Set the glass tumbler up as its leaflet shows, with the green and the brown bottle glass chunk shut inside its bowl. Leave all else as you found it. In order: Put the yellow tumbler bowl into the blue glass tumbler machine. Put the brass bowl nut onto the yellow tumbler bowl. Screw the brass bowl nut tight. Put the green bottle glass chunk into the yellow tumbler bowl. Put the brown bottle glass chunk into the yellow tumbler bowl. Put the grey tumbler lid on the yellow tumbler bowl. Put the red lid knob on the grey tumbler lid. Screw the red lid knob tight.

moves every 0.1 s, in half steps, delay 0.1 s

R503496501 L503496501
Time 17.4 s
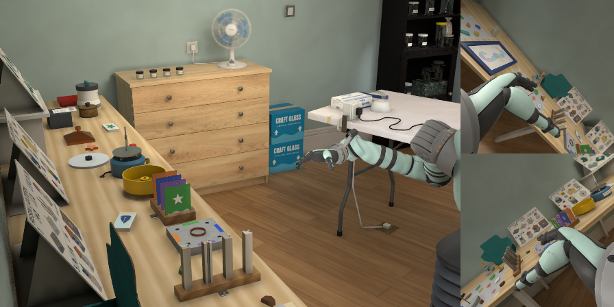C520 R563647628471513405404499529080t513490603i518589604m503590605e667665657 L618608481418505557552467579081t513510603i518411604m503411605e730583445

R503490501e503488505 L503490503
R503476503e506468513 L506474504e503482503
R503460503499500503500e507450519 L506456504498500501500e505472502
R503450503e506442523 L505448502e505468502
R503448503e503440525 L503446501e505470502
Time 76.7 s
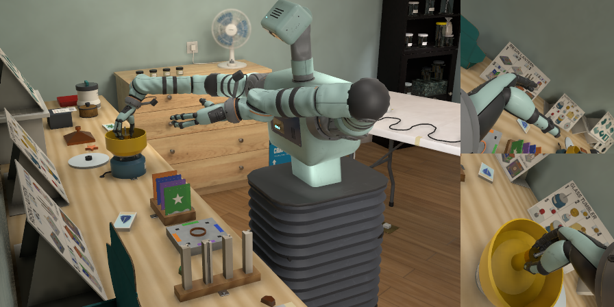C520 R398656739500600500431500427028t513520605i518560606m503560605e485613762 L472591588435505576571467562081t513510603i518411604m503411605e573570525

Rt501512497i500491498m500495499
R502496499t502517495i500487497m500493499
R502496499500502500500t502517494m500494498
R502494499500526500500t501519494i499487497m500494498
R502494499500560500500
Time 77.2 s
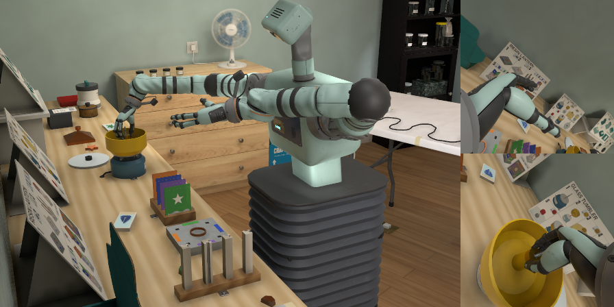C520 R398656739500600500428500430023t513522605i518557605m503558605e486612763 L472591588435505576571467562081t513510603i518411604m503411605e573570525

R503494501500584500500t501520493i499487496m500494498
R503494501500596500500e510424508
R504496498500600500500
R503496501500602500500t502520494
R503494503501604502500
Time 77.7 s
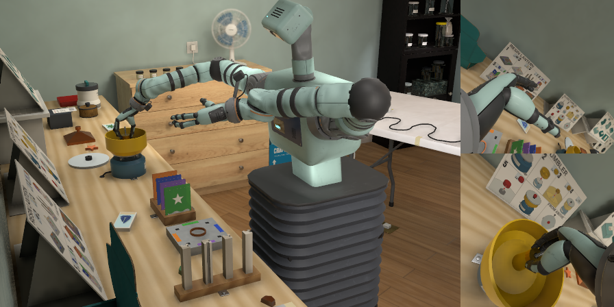C520 R398656739501600499400501507023t512523604i519557605m503559605e488597765 L472591588435505576571467562081t513510603i518411604m503411605e573570525

R503494503503608501500
R503494503503608501500
R503494503502608499500
R503494503502600499500
R505494502503586501500t499519494
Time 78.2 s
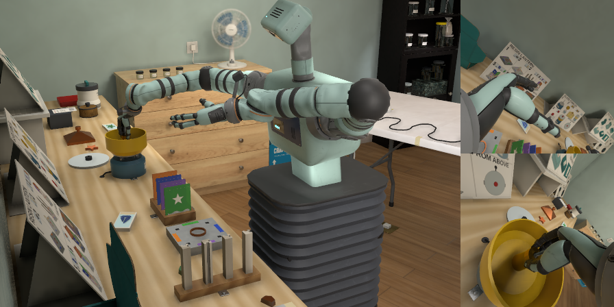C520 R397656739500600499446501584023t515522605i519558605m503558605e476607757 L472591588435505576571467563081t513510603i518411604m503411605e573570525

R505494502503560501500t499509498i499494499m500497500
R505494502502528499500t501500500i500501500m500501500
R507494501502490499500t501499500
R507494501500456500500t500499500i500502500m500502500
R505496502500430500500t499499500i500502500m500503500
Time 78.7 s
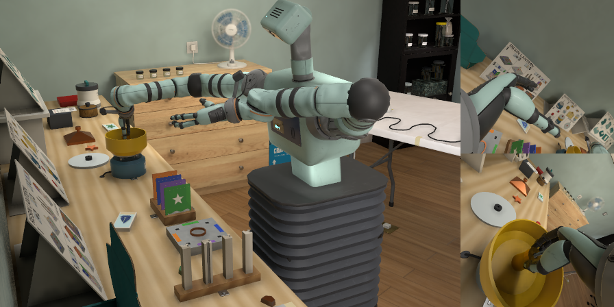C520 R398656739500600500480500598026t515520605i519559606m503559605e471609751 L472591588435505576571467562081t513510603i518411604m503411605e574570525

R503496503500412500500t499497500i500503500m500504500
R503496501498402501500i500503500m500502500
R502496499498400501500t500497500i500501500
R502494499499400503500t499498500i499500500
R503494497499400503500
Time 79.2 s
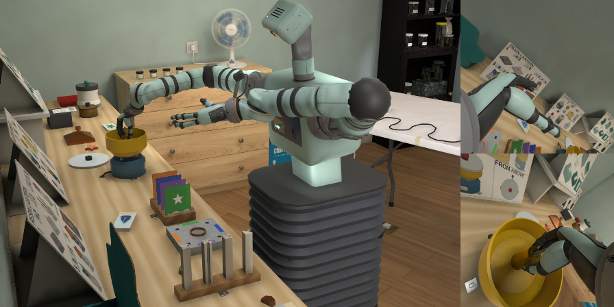C520 R398656740501600500413501549033t515517605i519563606m503562605e485600763 L473591588435505576571467562081t513510603i518411604m503411605e573570525

R503494497499400503500
R502494499499400503500t499500499e520518511
R500494500499400503500
R501494502499400503500t499502499i500498499
R502494499499426503500t499505500i500494500m501495500
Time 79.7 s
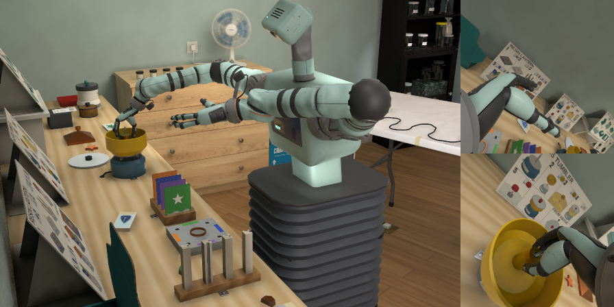C520 R398656739501600500406501467033t513516604i518562606m503562605e489603766 L473591588435505576571467562081t513510603i518411604m503411605e573570525

R504496498499464503500
Ri500498500m500495500
Rt500499500i499498499m500499500
Rt501507498i499493498m500498499
R503496501500500500500t501514496i499489497m500495498
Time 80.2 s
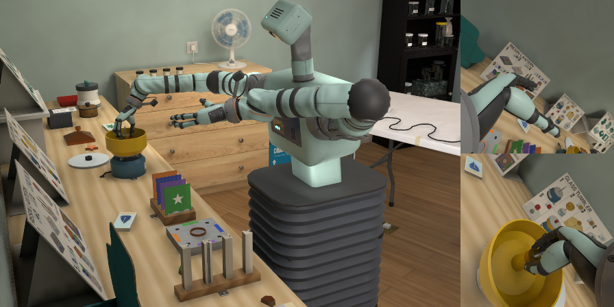C520 R398656739500600500423500437027t513519605i518559605m503559606e487611764 L472591588435505576571467562081t513510603i518411604m503411605e573570525

Rt502518494i500486496m500493497
Rt501513497i500489497m500494498
R502494499500518500500t501517495i499486496m501493498
R502494499500548500500
R503496501502574499500
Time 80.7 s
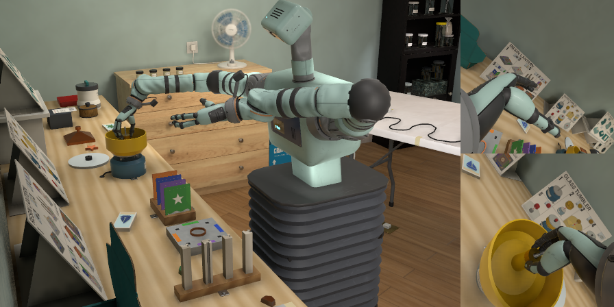C520 R398656739500600499416500446024t513521604i518558605m503558605e489607765 L472591588435505576571467562081t513510603i518411604m503411605e573570525

R504496500502590499500t502520494i499485496
R504496500500596500500t502524491i499482494m500491497
R504496500500602500500t503525491i499481494
R503496503501596502500
R503494503502574504500t505524491
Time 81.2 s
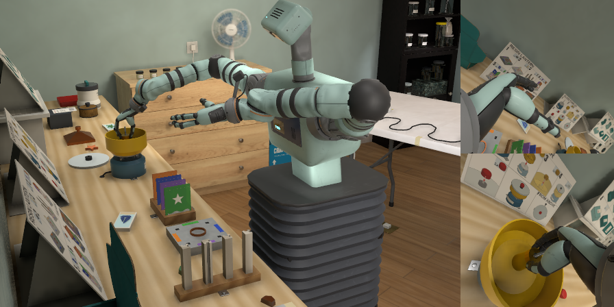C520 R398656739502600499402502521023t511523604i519558605m503559605e487596764 L472591588435505576571467562081t513510603i518411604m503411605e573570525

R503494501501546502500
R503494501502520499500t508522492i498483494m500493497
R505494502502506499500t509525491i498482494m500492497
hold
hold
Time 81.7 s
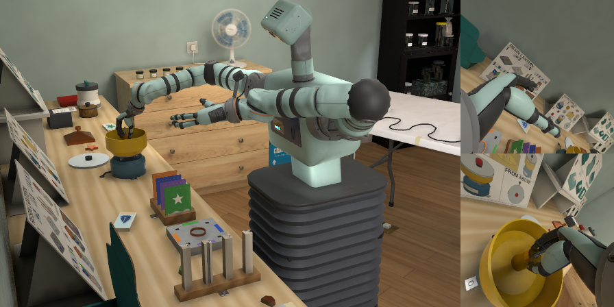C520 R398656739500600500418500557022t509522604i519557605m503557605e483601762 L472591588435505576571467562081t513510603i518411604m503411605e573570525

R504494500500526500500t509525490
R503494501500546500500
R503494501500532500500
hold
Rt511525491i497481493
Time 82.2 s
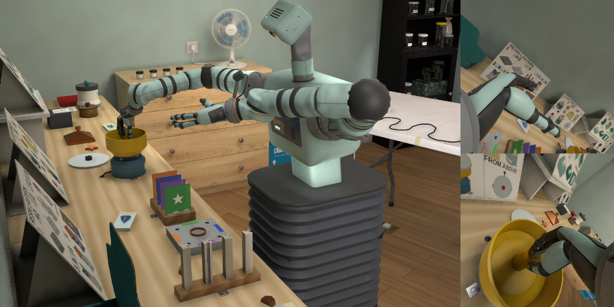C520 R398656739500600499432501573022t509523604i520557605m503557605e479604759 L472591588435505576571467562081t513510603i518411604m503411605e573570525

hold
Rt512525490
hold
R504494500500506500500
R504496500500528500500t513526490m500493498
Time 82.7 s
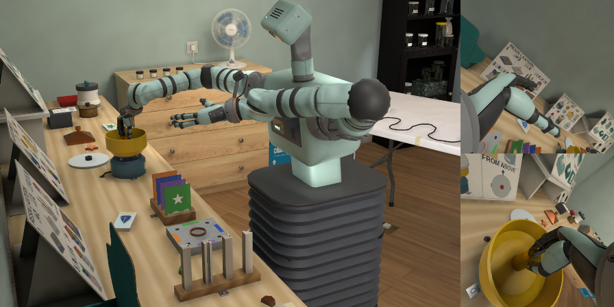C520 R398656739500600499432500573022t509522604i519557605m503557605e479604759 L472591588435505576571467562081t513510603i518411604m503411605e573570525

R504496500500546500500
R504494498502532499500
R502494499502512499500
hold
Rt515526490
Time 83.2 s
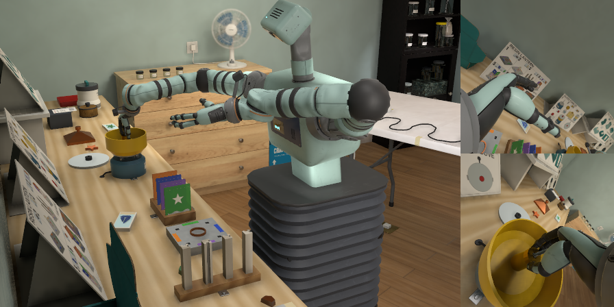C520 R398656739500600500450500587022t508522604i519557605m503557605e475607756 L472591588435505576571467562081t513510603i518411604m503411605e573570525

hold
hold
Rt516527489m501494498
hold
R504494500
hold
Rt517527489
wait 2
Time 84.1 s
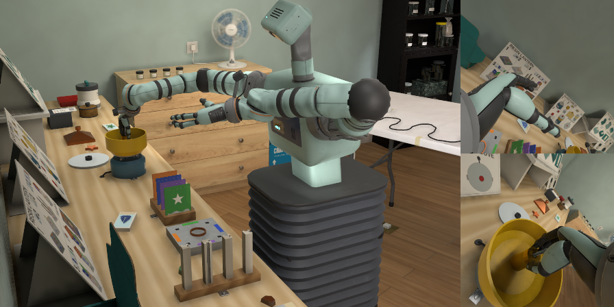C520 R398656739500600500450500586022t510522604i519557605m504557605e475607756 L472591588435505576571467562081t513510603i518411604m503411605e573570525

R502494499500504500500t509514496i498489497m500497499
R502494499500506500500t499500500i500499500m500500501
R504494498500504500500t500499500i500501500m500501500
R504494498t501499500i500502500m500502500
Rt501499500i500502500m500502500
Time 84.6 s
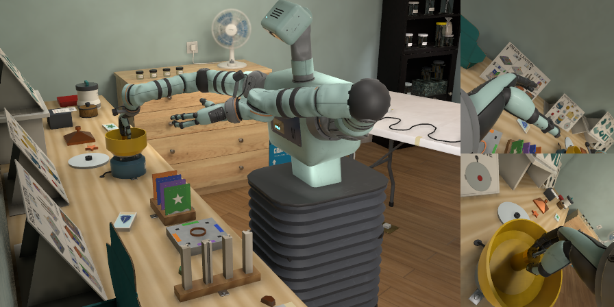C520 R398656739500600500451500587026t508520604i519559606m504558605e475607756 L472591588435505576571467562081t513510603i518411604m503411605e573570525

R504492500t501498500i500502500m500503500
R503480501t502491500i499508500m500508500
R502466499t503489500i499512499m500511500
R502454499500498500500i499508500m500508500
R503446501i499503500
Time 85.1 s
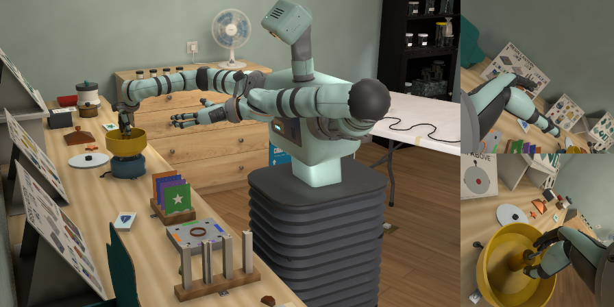C520 R398650740500600500451500587046t511510604i518570605m504569605e475604756 L472591588435505576571467562081t513510603i518411604m503411605e573570525

R504446498t501499500
R504452498
R502472499
R503490501
hold
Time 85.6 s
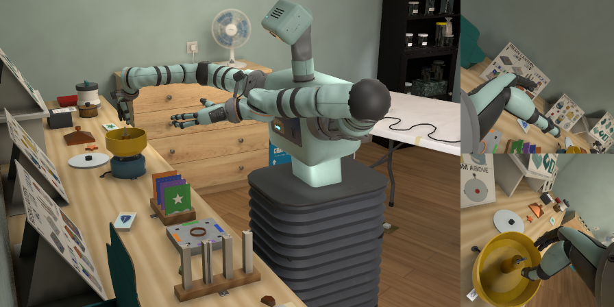C520 R398641740501600500451500587048t512509604i518570606m504569605e475600756 L472591588435505576571467562081t513510603i518411604m503411605e573570525

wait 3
Rt501499501i500501500
Rt501495501i499506500m500490496
Rt500488501i497512500m500475483
Rt500484499i496515499m501470468
Rt500485498i496513498m502478465
hold
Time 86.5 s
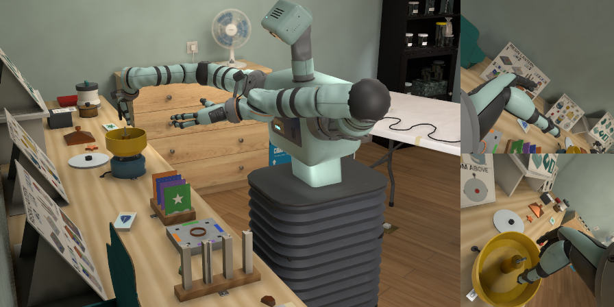C520 R398641740501600500451500587054t512496605i515584605m504542582e475600756 L473591588435505576571467562081t513510603i518411604m503411605e573570525

hold
Rm500499495
Rm500500496
R502482499499498503500t500505501i500495501
R502456499497496503500t500511501i500490501
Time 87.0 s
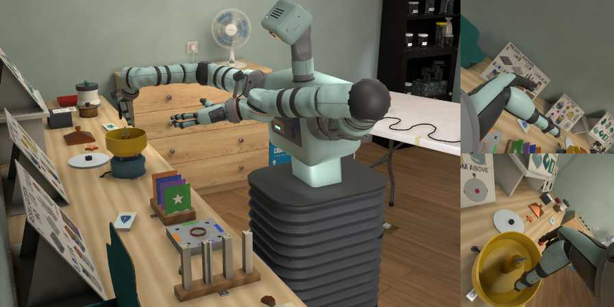C520 R398640740500600500450500587060t513489603i513589604m505537563e475600756 L472591588435505576571467562081t513510603i518411604m503411605e573570525

R508430494493490503500t500512501i500488501
R513412481489484505500t500513500i500487500
R523416459486480508500t500512500i500487500
R533440432484476509500t500512500i500489500
R540472414484476508500i500492500
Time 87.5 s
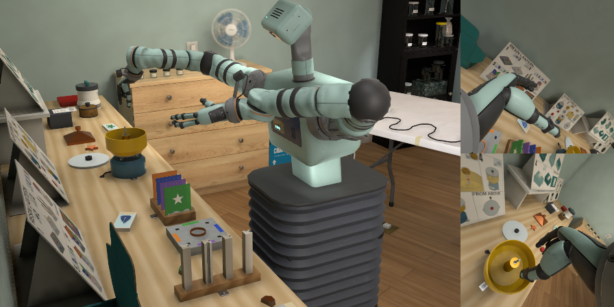C520 R402620730494599489437505577030t513509605i513568605m505537562e481589759 L473591588435505576571467562081t513510603i518411604m503411605e573570525

R542502404485480505500t500501500i500499500e501504502
R542520404486482504500t500499500i500498500e493518499
R540530405489482505500t501510498i501488498m500500499e487524495
R542534404489484505500t500501500i500499500m500500501e477534488
R543534406487484506500t500501500i500503500m500500501e474540486
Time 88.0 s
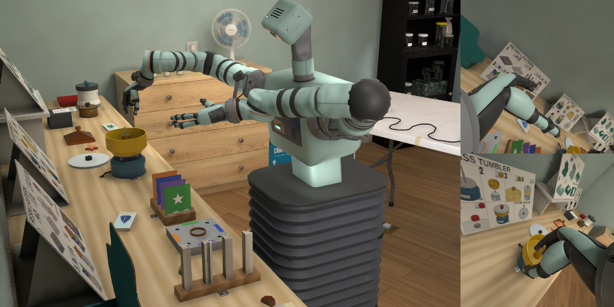C520 R411625706492597478425508565020t513516604i513559605m505537562e480591759 L472591588435505576571467562081t513510603i518411604m503411605e573570525

R543536406487484506500m500500501
R542536404488484503500
R540534405488484503500
R541536406489484505500
R541534406489484505500e463560453
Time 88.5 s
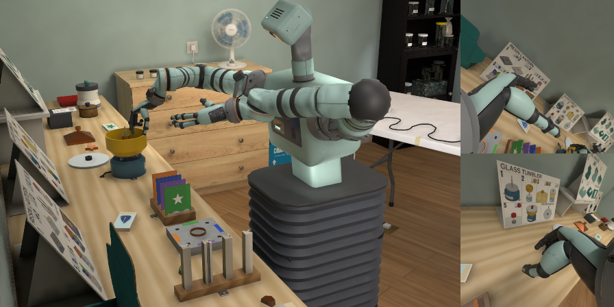C520 R422635679491594467415510552024t513514604i513565605m505537563e471603752 L473591588435505576571467562081t513510603i518411604m503411605e573570525

R541534406487484506500e466564445
R541534406487484506500e469562442
R541534406489484505500e472562438
R541534406489484505500e478562433
R541532406487484506500e484562432
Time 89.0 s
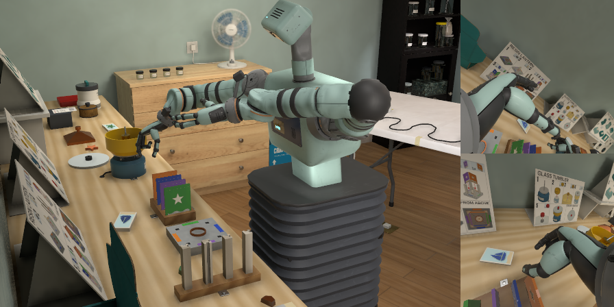C520 R432646652492590457408510538024t513514604i513565605m505537563e462619737 L473591588435505576571467562081t513510603i518411604m503411605e573570525

R542534408489484505500e492562429
R542534408489484505500e498558428
R540534409489484505500e503554430
R540536409489484505500e506550431
R540534409488484508500e509542432
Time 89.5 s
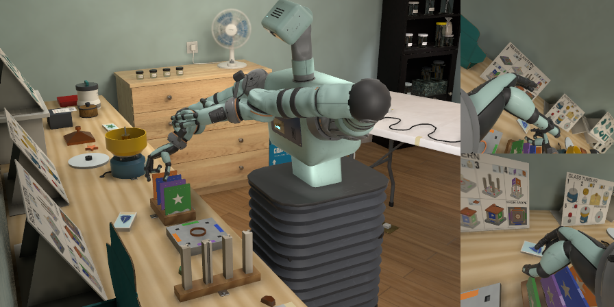C520 R443656626495585447403508522024t513514604i513565605m505537563e459635717 L473591588435505576571467562081t513510603i518411604m503411605e573570525

R540534409488484508500e520550434
R538536410489484505500e529554434
R538536410489486505500e525536436
R538534410487486506500e518518439
R538534410487484506500e514510439
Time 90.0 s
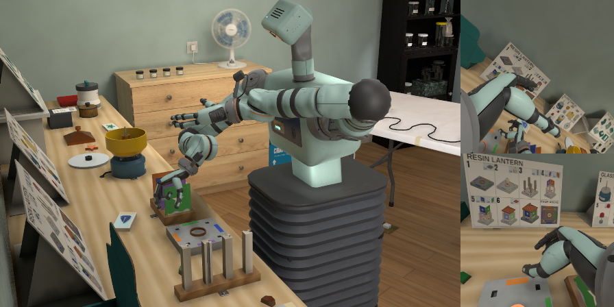C520 R454666599499579439400504507024t513514604i513565605m505537563e464647697 L473591588435505576571467562081t513510603i518411604m503411605e573570525

R536538411489484505500e514506439
R532542412489484505500e516504440
R524542423491488504500e517502446
R515540441495494503500e518502452
R508528465
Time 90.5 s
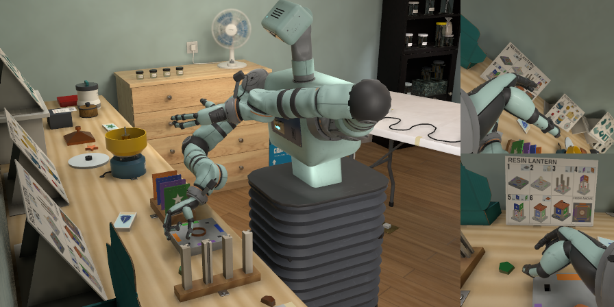C520 R463677574504574432400500494024t513514604i513565605m505537563e469649679 L473591587435505576571467562081t513510603i518411604m503411605e573570525

R501512488
hold
R498498505
hold
hold
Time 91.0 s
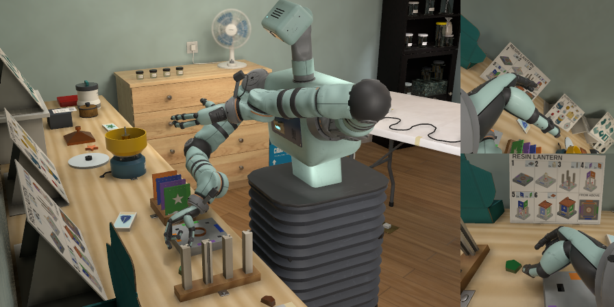C520 R463680571504573432400500494024t513514604i513565605m505537563e471650675 L473591588435505576571467562081t513510603i518411604m503411605e573570525

hold
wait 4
R500498504
R498498505
R499498503
hold
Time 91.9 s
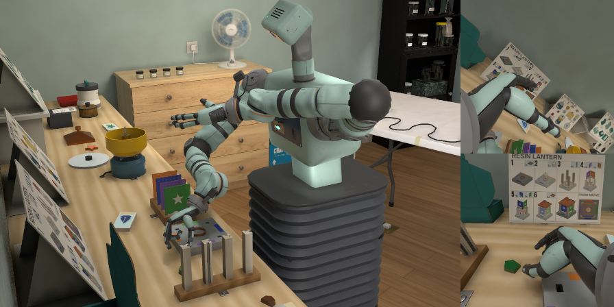C520 R463681571504573432400500494024t513514604i513565605m505537563e471650676 L473591588435505576571467562081t513510603i518411604m503411605e573570525

hold
R512504492500506500500i500499500
R522512481500512500500
R522518477500512500500
R515522475500508500500
R508524474e516494468
